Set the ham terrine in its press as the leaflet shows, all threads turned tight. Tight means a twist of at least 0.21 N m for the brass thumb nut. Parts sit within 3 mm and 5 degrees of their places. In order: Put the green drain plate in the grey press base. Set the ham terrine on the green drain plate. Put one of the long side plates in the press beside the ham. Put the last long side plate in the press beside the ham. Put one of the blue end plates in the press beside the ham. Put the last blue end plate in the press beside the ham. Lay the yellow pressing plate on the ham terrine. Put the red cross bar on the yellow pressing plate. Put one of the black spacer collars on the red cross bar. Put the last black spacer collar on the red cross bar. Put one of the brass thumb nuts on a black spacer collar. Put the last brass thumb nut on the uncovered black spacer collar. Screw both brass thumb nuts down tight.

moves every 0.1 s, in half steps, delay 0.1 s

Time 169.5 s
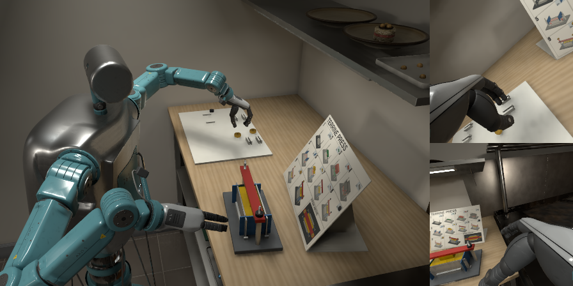C530 R491655430528565571593500464096t515488623i524605624m506606625e399667382 L525689621500600500406501466034t515478624i524429626m506429625e437646648

Le499502497
Le499500497
Le501500498
Le501500498
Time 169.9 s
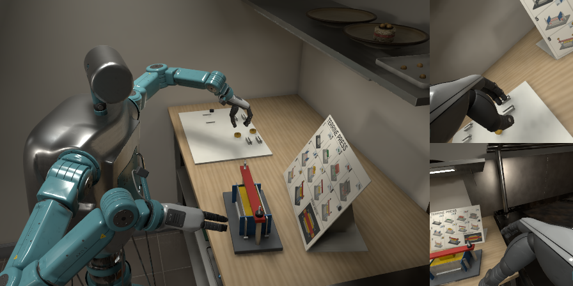C530 R491655430528565571593500464096t515488623i524605624m506606625e399667382 L525689621500600500406501466034t515478624i524429626m506429625e437646648

Le501502498
Le501502498
Le499502497
Le499500497
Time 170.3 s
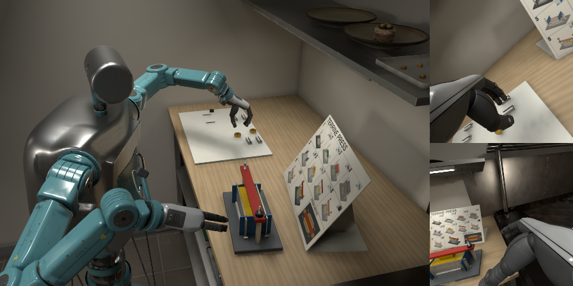C530 R491655430528565571593500464096t515488623i524605624m506606625e399667382 L525689621500600500406500466034t515478624i524429626m506429625e437647648

Re500502500 Le513594488
Le519626480
Le518656471
Le511672461
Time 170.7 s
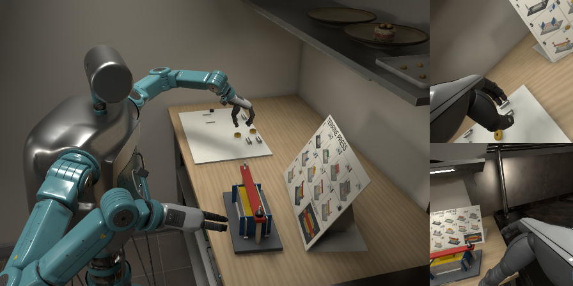C530 R491655430528565571593500464096t515488623i524605624m506606625e399667383 L528687616502600503404502472034t515478624i524429626m506429625e442654646

Le507674451
Le508656443
Le520616439
Le534576442
